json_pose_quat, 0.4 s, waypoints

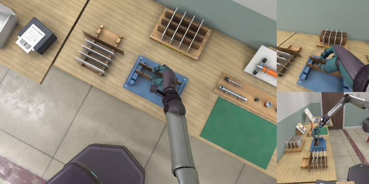R 588 245 119, -23 56 -79, 93 37 -1, 19, tips 15 32 125, 24 61 125, 6 72 127, -10 40 68, -22 39 59. Camera 382 78 1389, 8 12 -99, 77 -64 -1
{"arm": {"position": [0.588, 0.245, 0.119], "rotation": [0.268, -0.534, -0.782, -0.176], "gripper": 0.019, "thumb": [0.015, 0.032, 0.125], "index": [0.024, 0.061, 0.125], "middle": [0.006, 0.072, 0.127], "ring": [-0.010, 0.040, 0.068], "little": [-0.022, 0.039, 0.059]}}

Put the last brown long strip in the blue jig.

{"arm": {"position": [0.550, 0.406, 0.132], "rotation": [0.257, -0.533, -0.789, -0.166], "gripper": 0.014, "middle": [0.007, 0.062, 0.125], "ring": [-0.010, 0.040, 0.066], "little": [-0.021, 0.039, 0.059]}}
